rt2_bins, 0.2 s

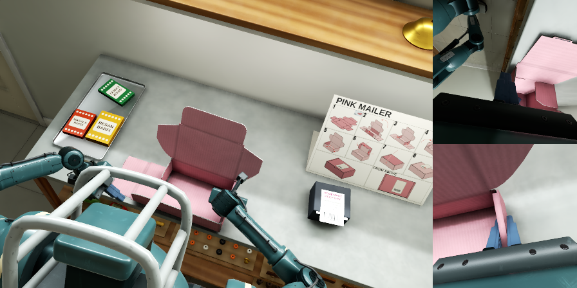R 480 -115 43, 50 -1 -87, -3 -100 0, 9. L 356 219 56, -2 -64 -77, 100 -4 0, 0. Base. Camera -66 -159 1186, 54 11 -84, 31 -95 7

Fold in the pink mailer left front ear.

0 128 128 128 128 128 128 255 128 109 124 128 128 128 255 128 128 128
